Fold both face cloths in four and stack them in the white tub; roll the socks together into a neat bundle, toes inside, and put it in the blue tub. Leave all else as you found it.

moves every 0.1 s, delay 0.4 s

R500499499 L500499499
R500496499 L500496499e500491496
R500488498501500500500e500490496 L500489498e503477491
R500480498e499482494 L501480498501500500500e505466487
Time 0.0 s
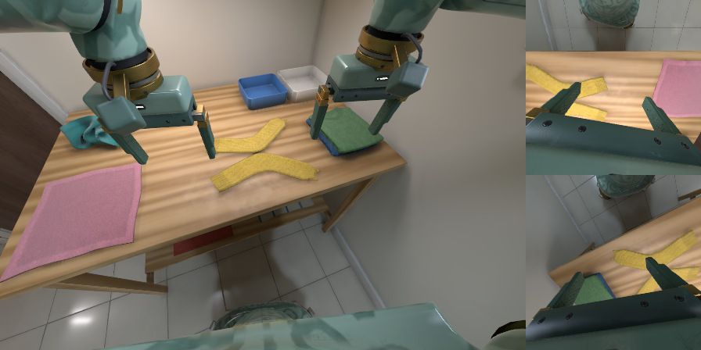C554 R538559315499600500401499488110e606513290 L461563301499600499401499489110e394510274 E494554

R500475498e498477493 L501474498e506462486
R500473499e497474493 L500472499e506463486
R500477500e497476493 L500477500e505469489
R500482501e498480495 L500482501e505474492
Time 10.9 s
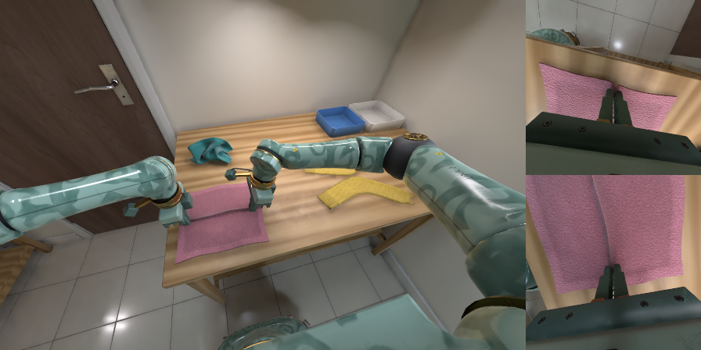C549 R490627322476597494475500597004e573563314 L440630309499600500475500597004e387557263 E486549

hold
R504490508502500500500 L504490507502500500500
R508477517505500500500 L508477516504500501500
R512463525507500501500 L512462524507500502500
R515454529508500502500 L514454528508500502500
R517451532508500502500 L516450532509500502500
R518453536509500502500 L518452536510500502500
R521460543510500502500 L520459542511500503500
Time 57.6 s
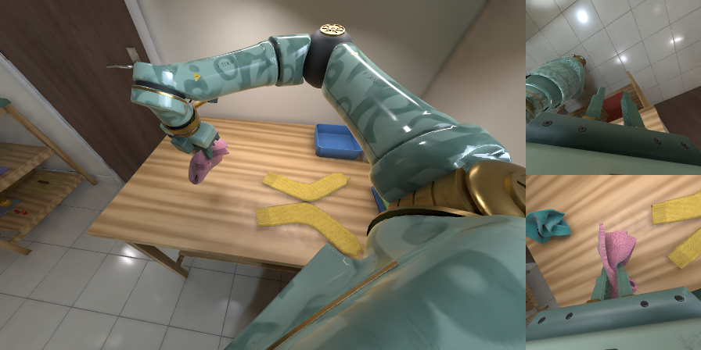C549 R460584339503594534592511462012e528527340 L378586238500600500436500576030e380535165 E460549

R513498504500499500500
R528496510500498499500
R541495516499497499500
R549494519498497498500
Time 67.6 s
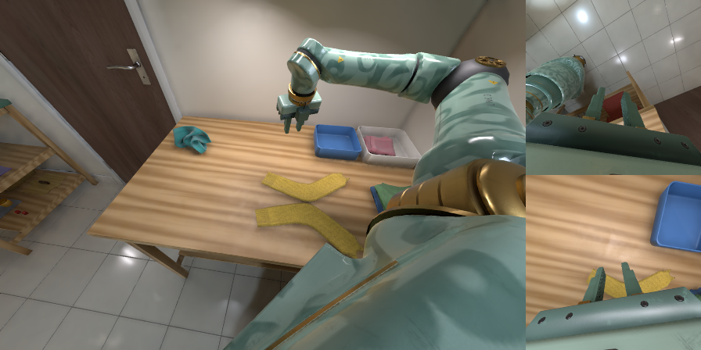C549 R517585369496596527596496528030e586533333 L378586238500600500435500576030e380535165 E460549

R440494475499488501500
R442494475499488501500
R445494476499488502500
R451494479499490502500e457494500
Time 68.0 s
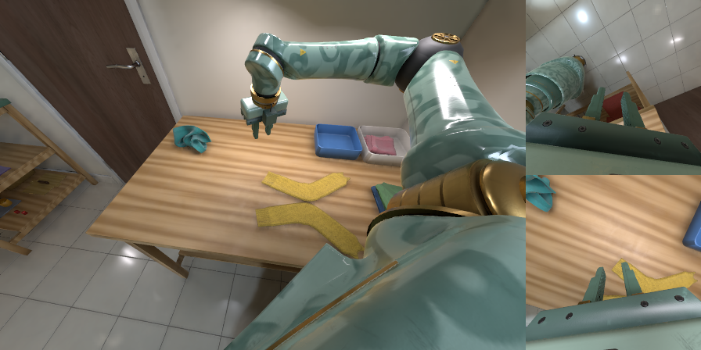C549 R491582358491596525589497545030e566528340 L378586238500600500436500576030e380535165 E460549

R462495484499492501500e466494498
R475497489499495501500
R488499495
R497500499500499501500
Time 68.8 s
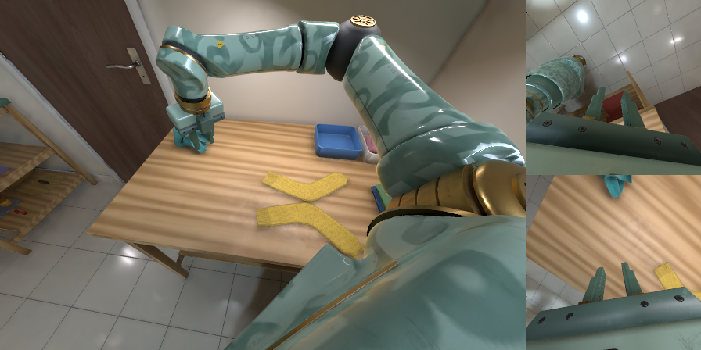C549 R458578343484597520577500564030e539525341 L378586238500600500436500576030e380535165 E460549

R543503517501508499500
R551504520501510499500
R555504522501511499500
R557505523500512499500
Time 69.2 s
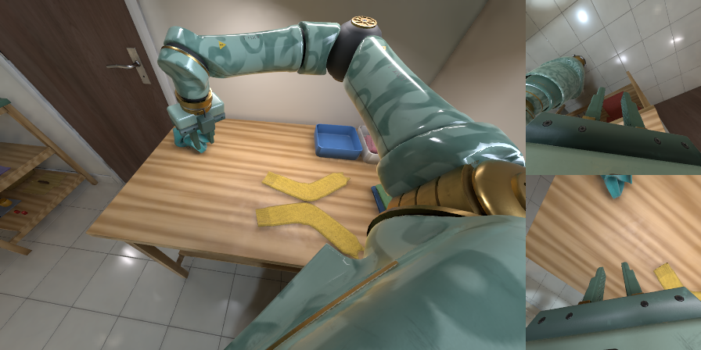C549 R462578345484596521578500563030e545525342 L378586238500600500436500576030e381535165 E460549

R558505524500512499500
R558505524501512499500
R558505523501511498500
R558505523501512498500
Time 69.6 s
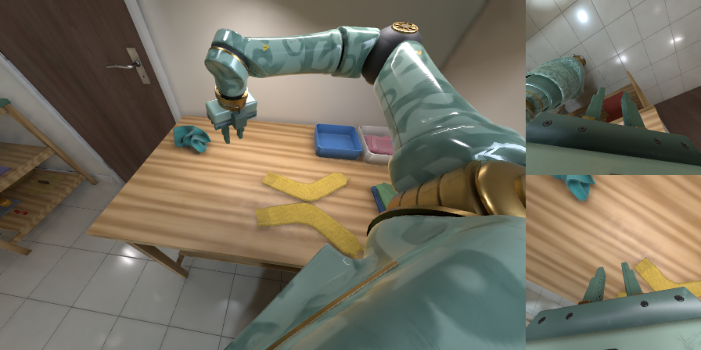C549 R483580354488596524586498550030e565528340 L378586238500600500436500576030e380535165 E460549

R559505524501512498500
R559505524501512499500
R559505524501512499500
R558504523501512498500
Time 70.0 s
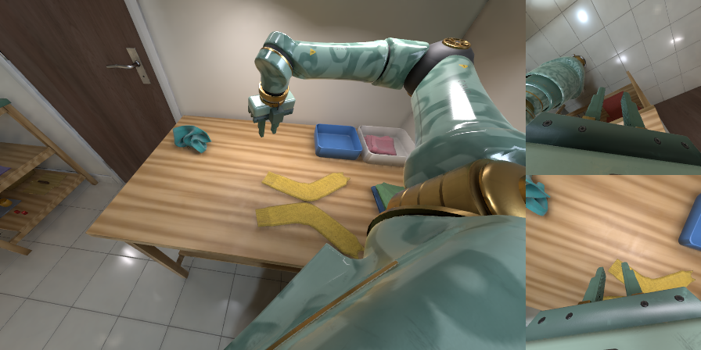C549 R508583365493596526594497534030e585533334 L378586238500600500436500576030e380535165 E460549

R557504523501511498500
R558505524501511498500
R559505524501512499500
R559505524501512499500
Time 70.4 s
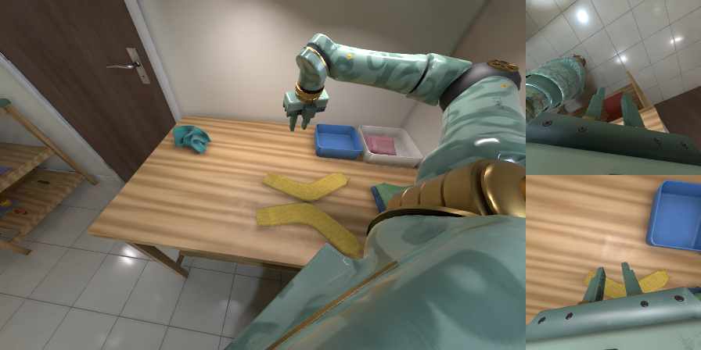C549 R533585375499596528598496517030e599538324 L378586238500600500436500576030e380535165 E460549

R558505523501512498500e509507489
R558505522501511498500e505506492
R558508519501508498500e505505492
R560510514501505498500e506505491
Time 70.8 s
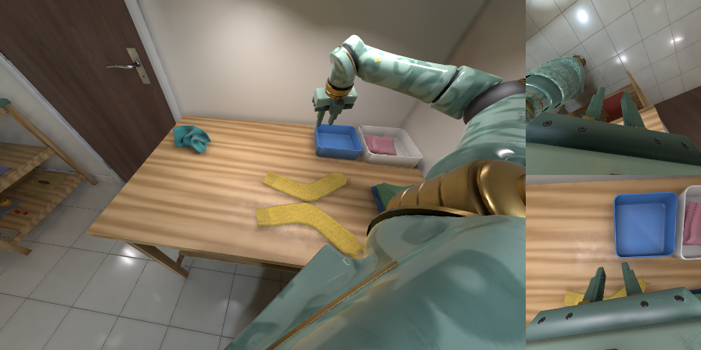C549 R558587385505596528600495500030e606541317 L378586238500600500436500576030e380535165 E460549

R561513509500503497500e506507491
R560515507500501496500
R556515506500500496500
R552514505500500497500
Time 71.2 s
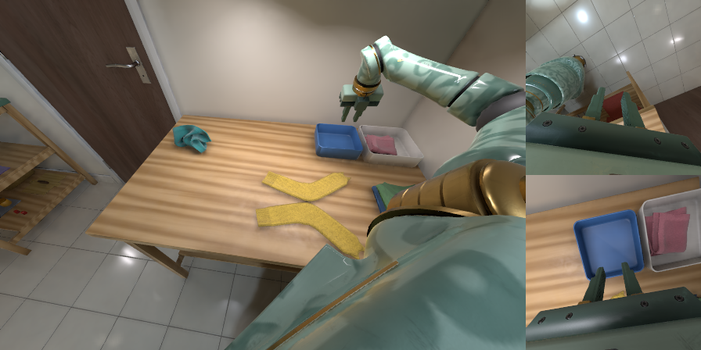C549 R584591394511596528599493486030e609544313 L378585238500600500436500576030e380534165 E460549

R541511504500500497500
R529507503
R515502502
R505500501
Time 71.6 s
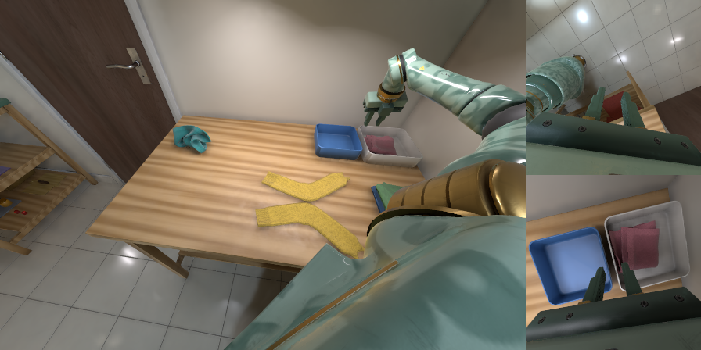C549 R608597397515595526598489484030e611545311 L378586238500600500436500576030e380535165 E460549

hold
hold
R500509508501503502516
R502519515502505504500
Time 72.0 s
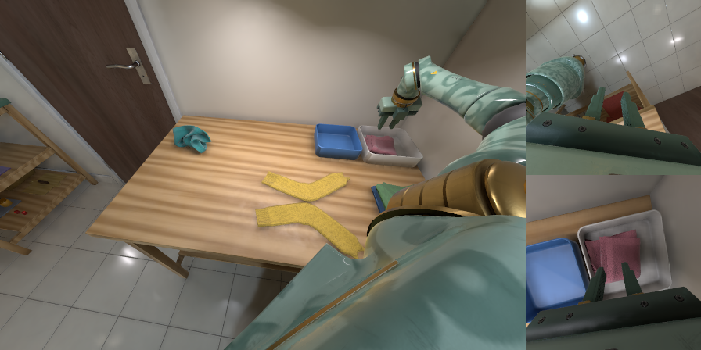C549 R619600398517595526598487484030e611545311 L378586238500600500435500576030e380535165 E460549

R503526520502507505500
R504528521502508506500
R504525516502507505500
R503522510502504502500
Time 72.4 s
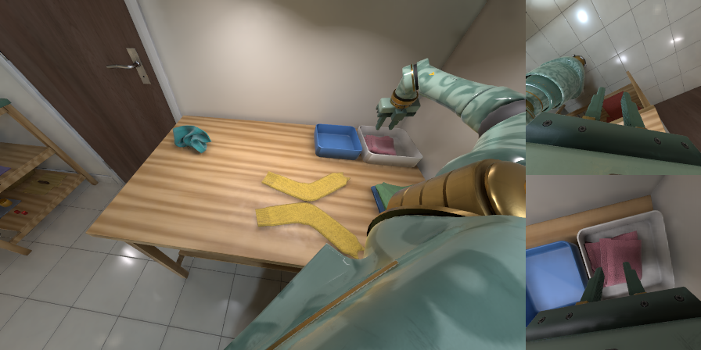C549 R619603401516595527598489481046e610545313 L378586238500600500436500576030e380535165 E460549

R502521504502501501500
R501519501501500501500
R500511500
hold
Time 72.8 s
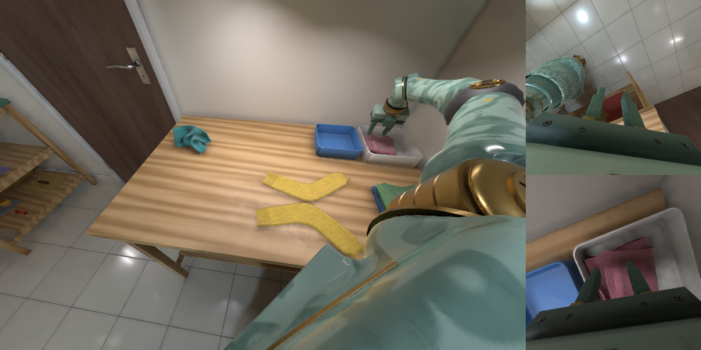C549 R620615408512595527596496471046e599542324 L378586238500600500436500576030e380534165 E460549

R500500500
hold
hold
hold
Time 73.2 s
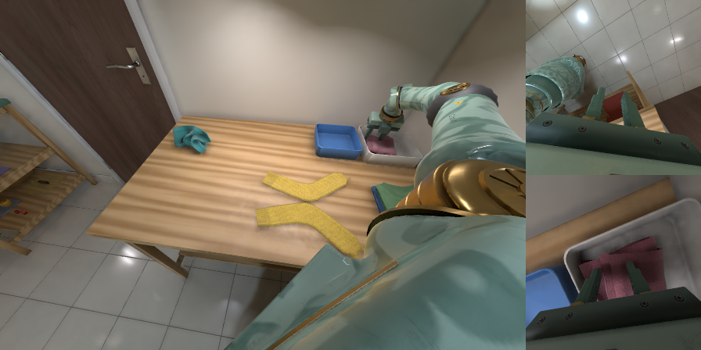C549 R620621409511595528596498471046e594545328 L378586238500600500436500576030e380534165 E460549

hold
R500500499
hold
R500501500
R500501500
hold
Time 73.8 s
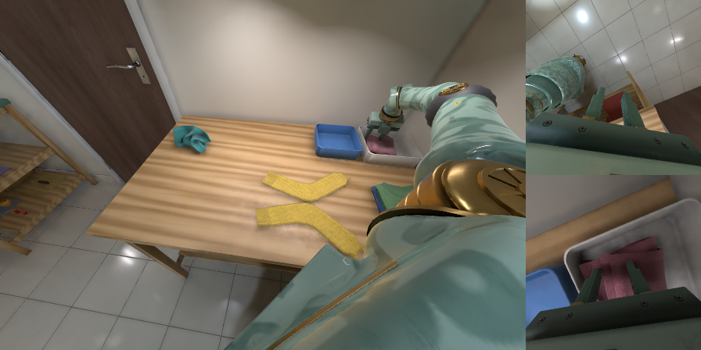C549 R620622409511595528596498471046e594545328 L378586238500600500436500576030e380535165 E460549

hold
R501502499
R501505499
R500504500
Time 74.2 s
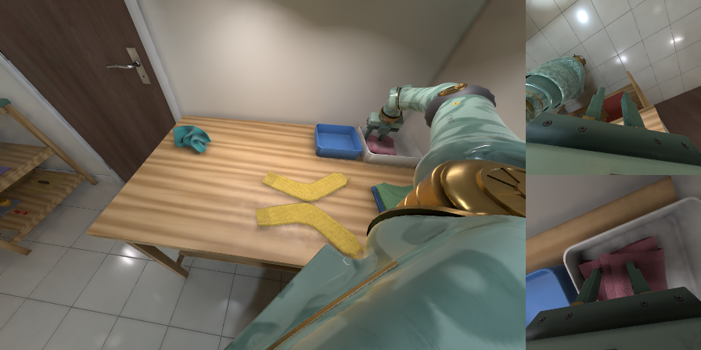C549 R620622409511595528596498471046e594546328 L378586238500600500436500576030e380535165 E460549

hold
hold
hold
R506499498500500500490
R511499496500500500490
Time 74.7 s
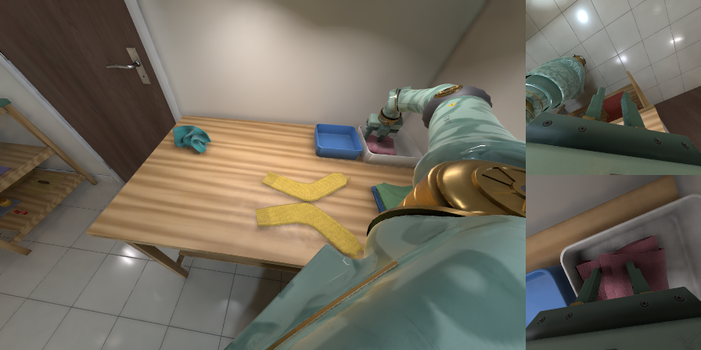C549 R620624409511595528596497471046e593546328 L378586238500600500436500576030e380535165 E460549

R511499496500500500490
R508499497500500500490
R504499498500500500490
R502500499500500500490
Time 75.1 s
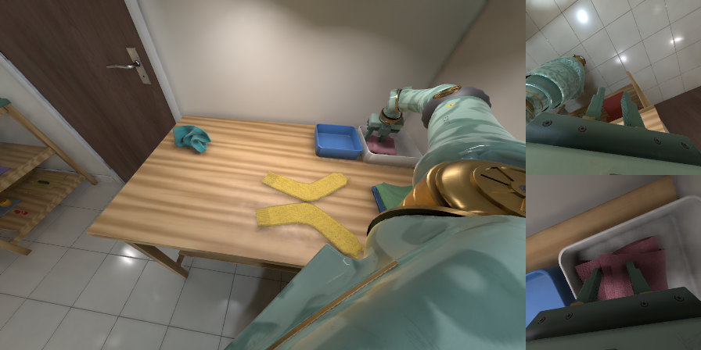C549 R623623408511595528596497471036e593547328 L378586238500600500436500576030e380535165 E460549

R500500500500500500490
R499500500500500500492
R500500500500500500492
hold
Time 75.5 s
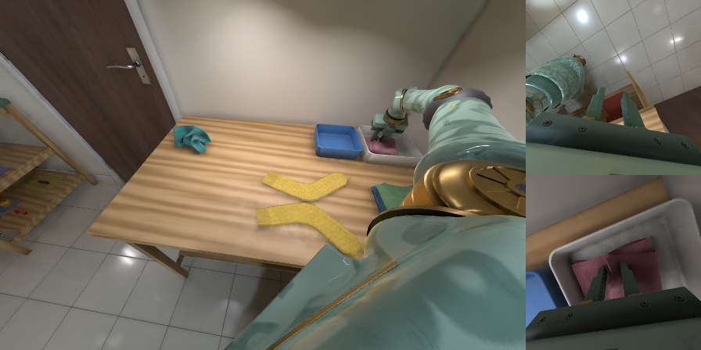C549 R625623407511595528596497471016e594547328 L378586238500600500436500576030e380535165 E460549

hold
hold
hold
hold
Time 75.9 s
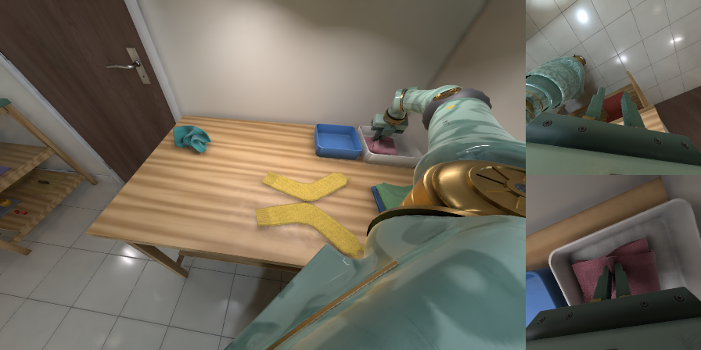C549 R625623407511595528596497471008e594547328 L378586238500600500436500576030e380535165 E460549

R500501499
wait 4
R500499499
R497494500499499498500
R494489500498497494500e509494494
R489490501498495491500
R487494502498494489500
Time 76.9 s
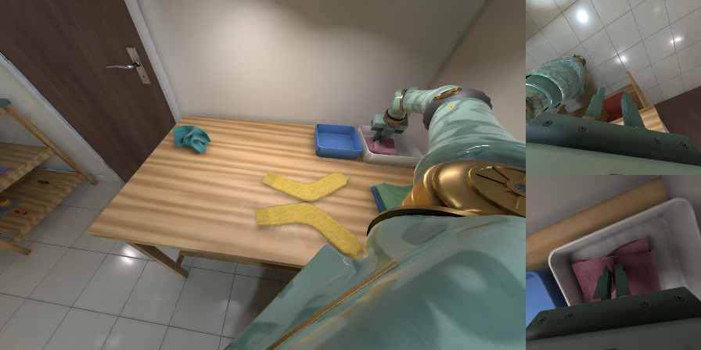C549 R625623407511595528596497471008e594547328 L378586238500600500436500576030e380535165 E460549

R487500503497494489500
R489504503497495490500
R494504501498497493500
hold
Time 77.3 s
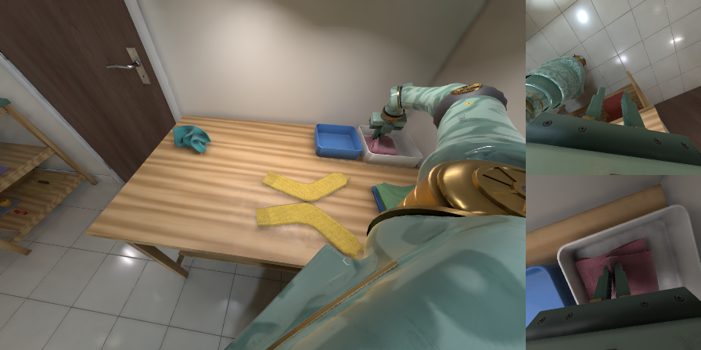C549 R622620407517595527596489475008e597545326 L378586238500600500436500576030e380535165 E460549

hold
hold
hold
R500499500500500500518
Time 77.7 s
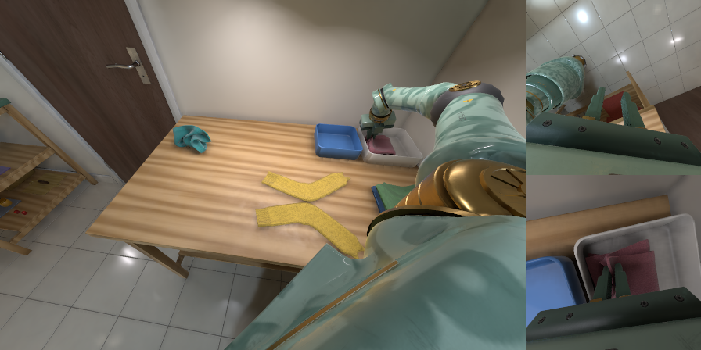C549 R618621408529592525595475482008e595544327 L378586238500600500436500576030e380534165 E460549

hold
hold
hold
hold
hold
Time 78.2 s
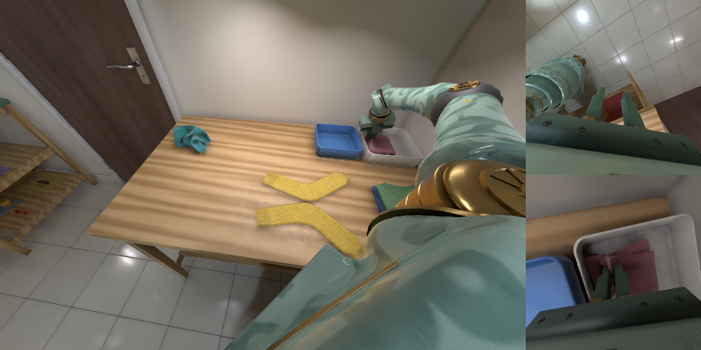C549 R618621408529592525595475482026e595544327 L378586238500600500436500576030e380534165 E460549

R500499499500500501500
R497492498501499504500
R495483497501499508500
R493476494501500508500
R491472491500499505500
R489468487500499503500
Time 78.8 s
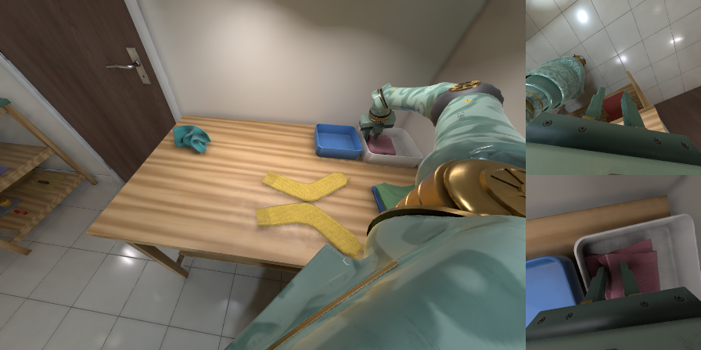C549 R617620408528593525595476483026e595544327 L378586238500600500436500576030e380534165 E460549

R489466484500499502500
R490470485500500501500
R493478489
R496488494
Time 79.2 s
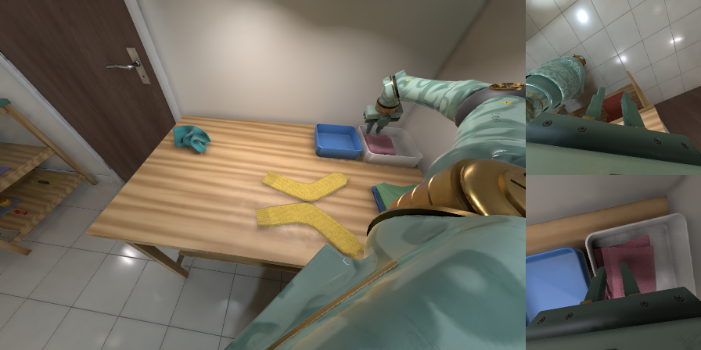C549 R613608404518595526598485484026e605543318 L378586238500600500436500576030e380534165 E460549

hold
hold
hold
R486497496500500501500
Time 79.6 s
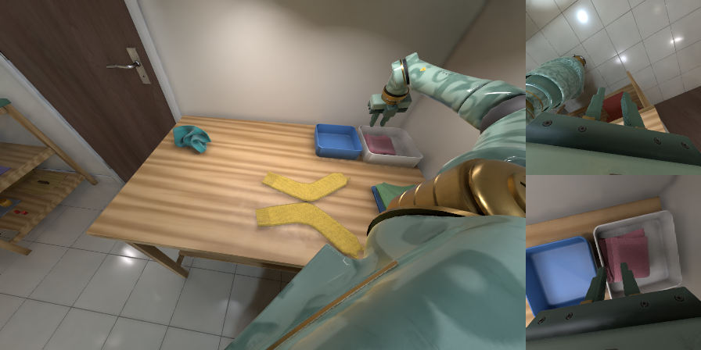C549 R610598399518595527598486484026e609543313 L378586238500600500436500576030e380534165 E460549

R471493492501500502500
R457489488501500502500
R448487485500500503500
R442486483500500504500
R440486482500498504500
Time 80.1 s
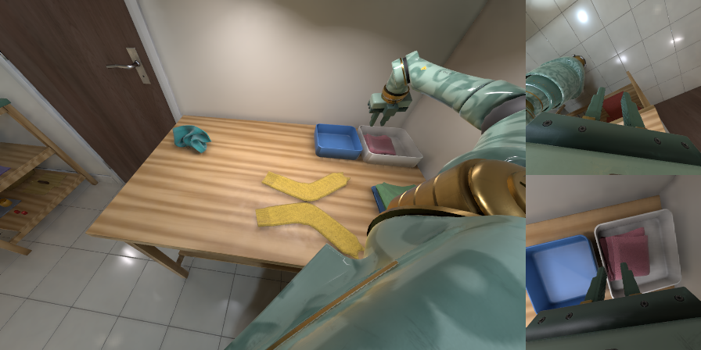C549 R606597398517595527598487484026e610543312 L378586238500600500436500576030e380534165 E460549

R440489481500495503500
R440491479499492502500
R440493478499489502500
R439494477499488502500
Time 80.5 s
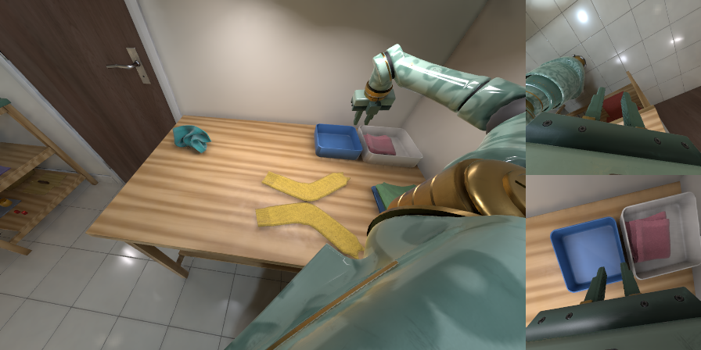C549 R584591392513595528598491484026e610542312 L378586238500600500436500576030e380534165 E460549

R440494477498487502500
R440494477498487501500
R439495477499487501500e475491523 Le499500500
R440495477499487501500e472490524
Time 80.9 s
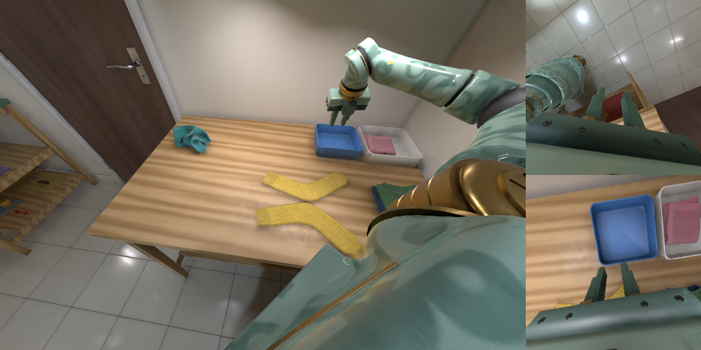C549 R558588382507595529600494497026e606540318 L378586238500600500436500576030e380534165 E460549

R441493478499488502500e470488523
R440494477498488502500
R440493477499487502500
R441494477499487501500
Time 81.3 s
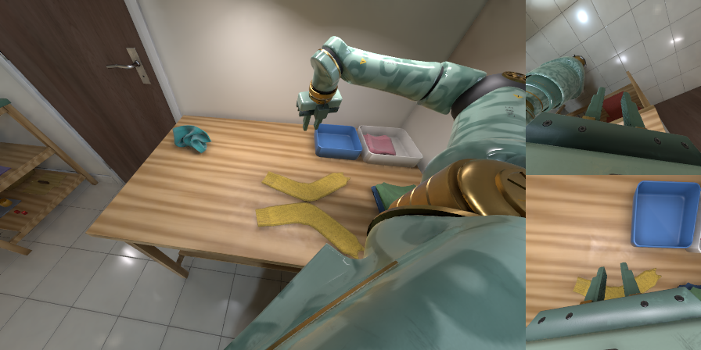C549 R532586373500596528598495516026e595538327 L378586238500600500436500576030e380535165 E460549

R441494477499488501500
R440494477499488502500
R440494477499487502500
R441494477499487502500
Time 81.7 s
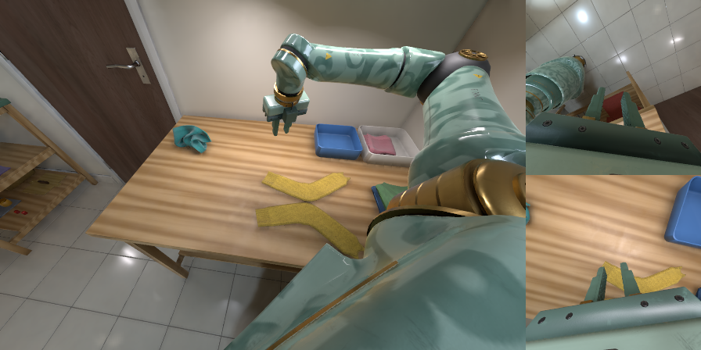C549 R506583362494596527594496535026e578533337 L378586238500600500436500576030e380535165 E460549

R443494478499488502500e450491504
R448495480499489501500e453492501
R459495484499491501500
R470497489500494501500
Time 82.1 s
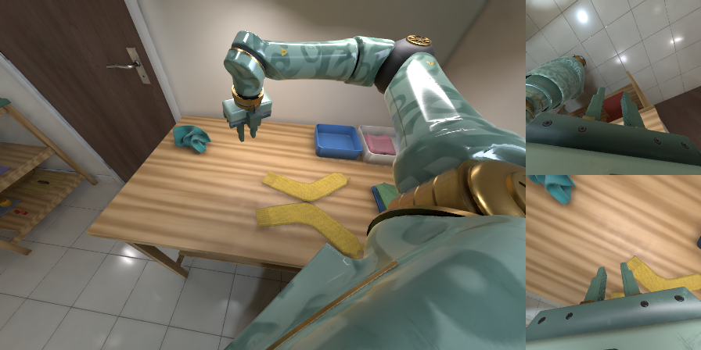C549 R480580352488596523586498551026e556530342 L378586238500600500436500576030e380535165 E460549

R485497495500497501500
R496499498
R500499500
R500499500500500501500
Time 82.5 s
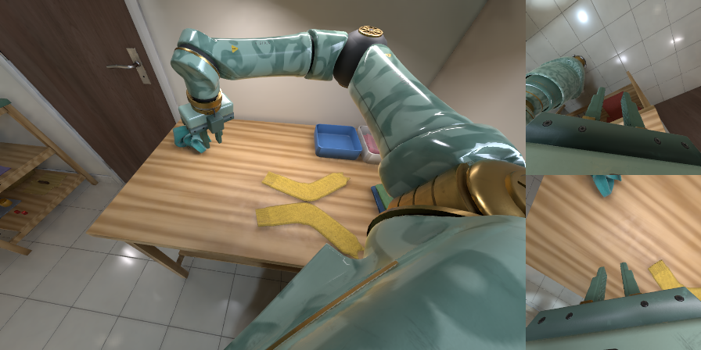C549 R462579345485597520578499563026e542528342 L378586238500600500436500576030e380535165 E460549

hold
B501503497
B504508492
R500500500 B507513485
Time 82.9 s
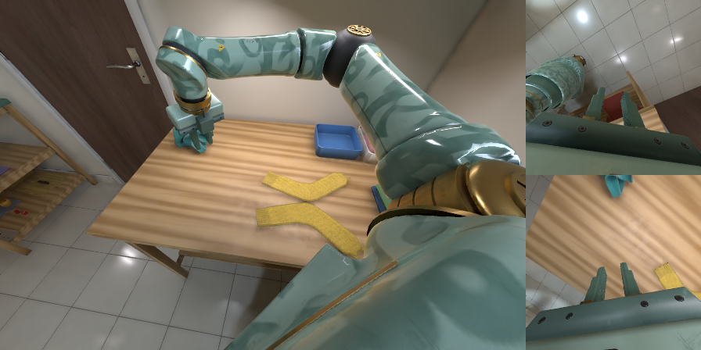C549 R458578343484597520576500565026e538528342 L378586238500600500436500576030e380535165 E460549

B509518479
B512524474
B515529468
B517533463
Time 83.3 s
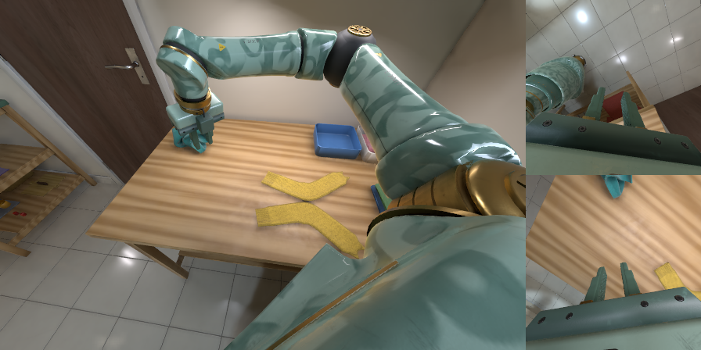C549 R457578343483597520576501565026e538528342 L378585238500600500435500576030e380535165 E460549

B519537459
B522541455
B524544451
B525546448
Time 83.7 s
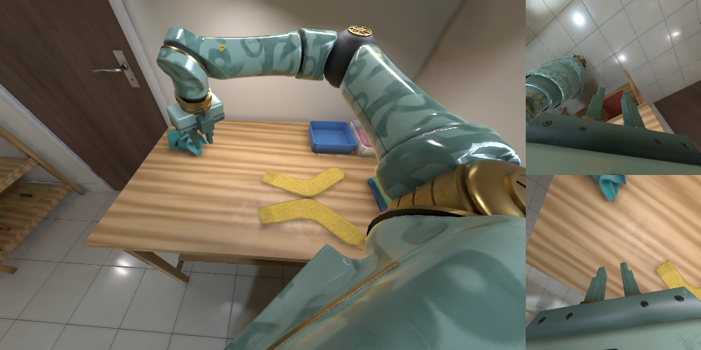C549 R458578343483597520576500565026e539528341 L378586238500600500435500576030e378535166 E460549

B526548445
B527550443
B528551442
B528552442
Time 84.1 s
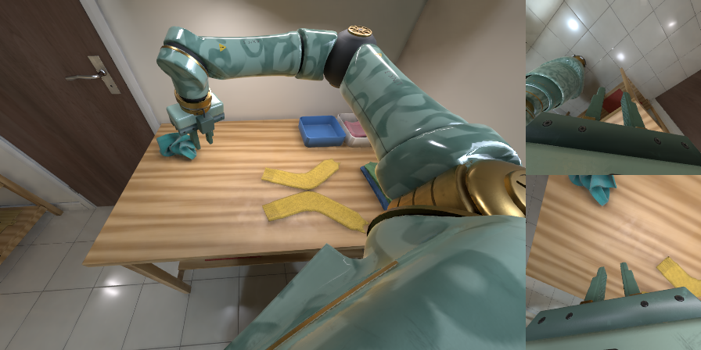C549 R458578343483597520576500565026e539528341 L378586238500600500436500576030e377535167 E460549

B528552442
B528551442
B528550443
B526549446
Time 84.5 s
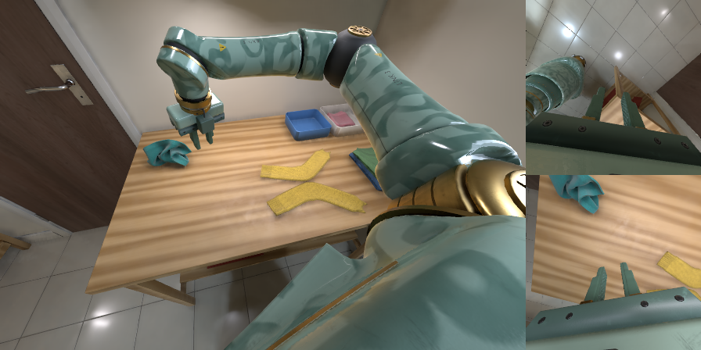C549 R458578343483597520576500565026e539528341 L378586238500600500436500576030e376535167 E460549

B525547448
B523543451
B522540455
B519536459
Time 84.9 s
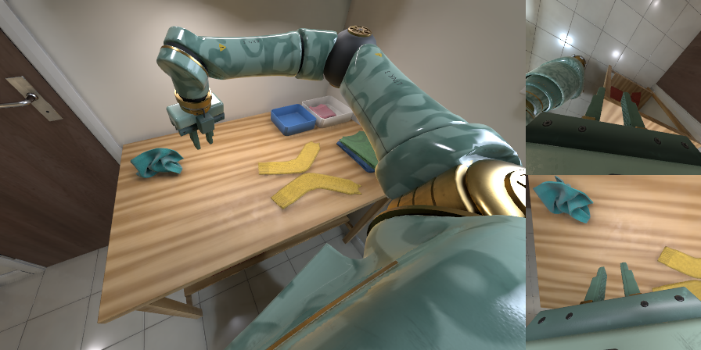C549 R458578343483597520576500565026e539528341 L378586238500600500436500576030e377535167 E460549

B517533464
B515528469
B512523474
B509518480
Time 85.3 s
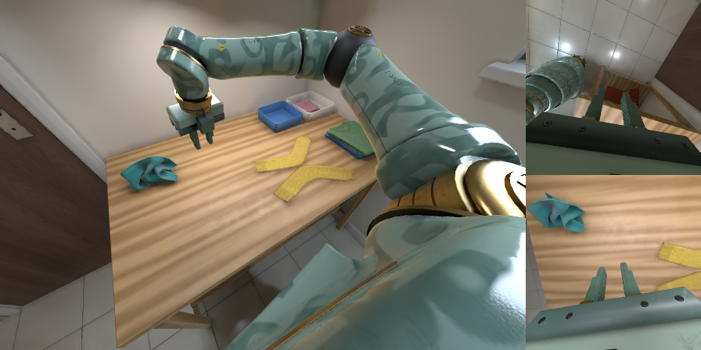C549 R458578343483597520576500565026e539528342 L378586238500600500436500576030e380535165 E460549

B506513486
B503507492
hold
hold
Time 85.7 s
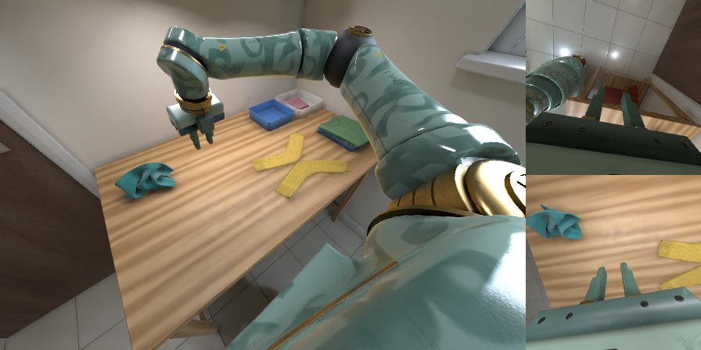C549 R458578343483597519576500565026e539528341 L378586238500600500436500576030e380535165 E460549

hold
hold
E501500
E515500
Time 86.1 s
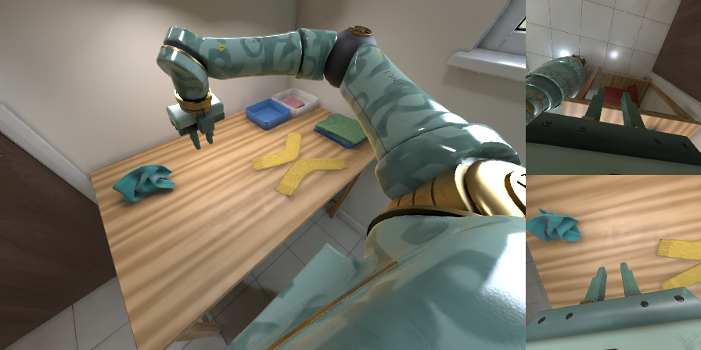C549 R458578343483597520576500565026e539528342 L378586238500600500436500576030e380535165 E460549

E541500
E571500
E589500
E585500
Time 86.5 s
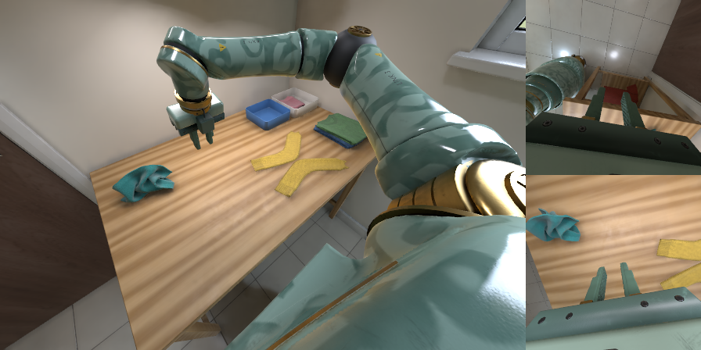C549 R458578344483597520577500564026e539528342 L378586238500600500436500577030e380535165 E460549

E560500
hold
hold
hold
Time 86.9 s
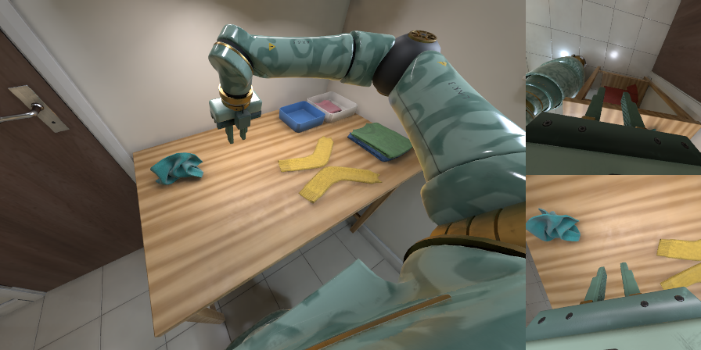C549 R493578351489597524592500540026e570528326 L386586272500600500460500592030e367535202 E477549

hold
hold
hold
R496504503502492499512
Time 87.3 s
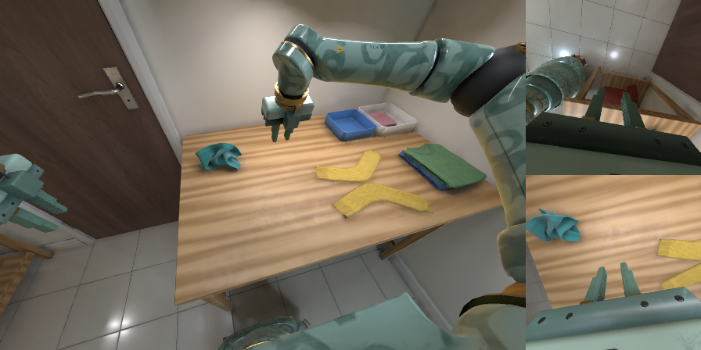C549 R512578350493597525597500525026e584528314 L394586289500600500475500597030e365535223 E485549

R491508508504484498500
R487513512505477497500
R484516514506471497500
R482518515507468497500
R482517515508467497500
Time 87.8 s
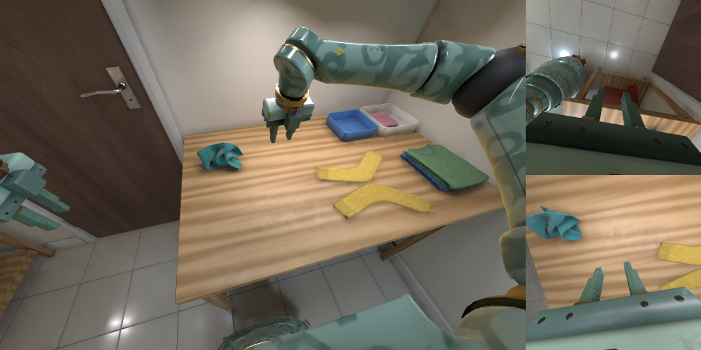C549 R510580352492596527593498536038e583529314 L394586290500600500475500597030e365535223 E486549

R481518515508466497500
R481518516508466497500
R481518515508467496500
R482518515508467496500
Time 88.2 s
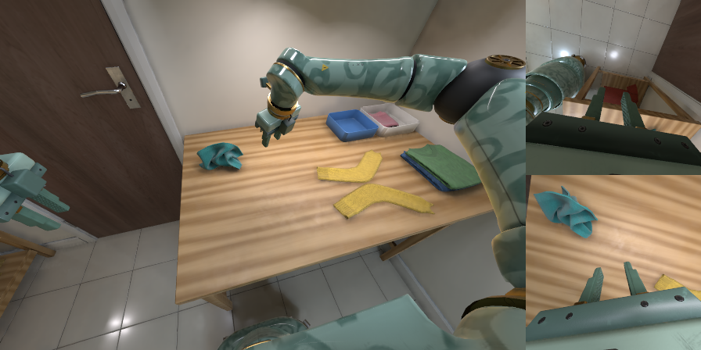C549 R503587358483594531568488573038e579533316 L394586290500600500475500597030e365535223 E486549

R481518515508466497500
R481518515508466497500
R481518514508467497500
R482517514507467497500
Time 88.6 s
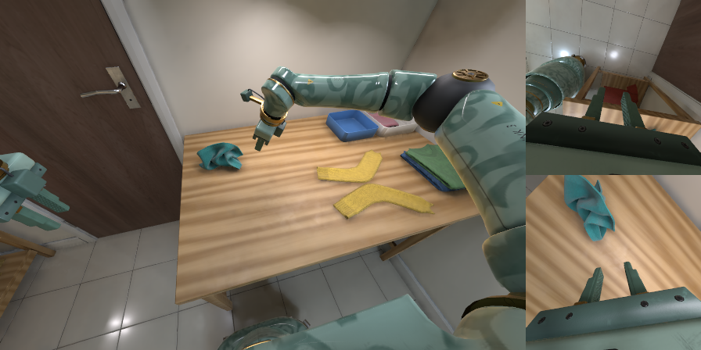C549 R494595365473591531524475594038e574538317 L394586290500600500475500597030e365535223 E486549

R483517513507468497500
R484515512507471497500
R488512509506477498500
R491508506504483499500
